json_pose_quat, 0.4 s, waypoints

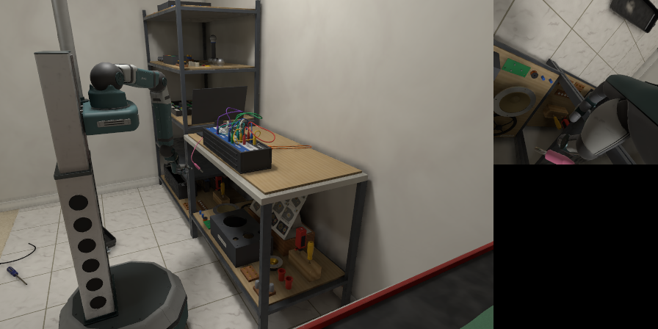R 442 391 648, 89 21 -40, -44 59 -67, 13, tips 15 28 124, 15 67 126, 6 43 74. Base. Camera 2 -1338 1339, 40 85 -35, 91 -42 0
{"arm": {"position": [0.442, 0.391, 0.648], "rotation": [0.522, -0.422, 0.724, -0.161], "gripper": 0.013, "thumb": [0.015, 0.028, 0.124], "index": [0.015, 0.067, 0.126], "middle": [0.006, 0.043, 0.074]}, "base": [0.000, 0.000, 0.000]}

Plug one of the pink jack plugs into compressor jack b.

{"arm": {"position": [0.476, 0.401, 0.668], "rotation": [0.546, -0.277, 0.782, -0.114], "gripper": 0.014, "thumb": [0.016, 0.028, 0.124], "index": [0.015, 0.068, 0.126]}}
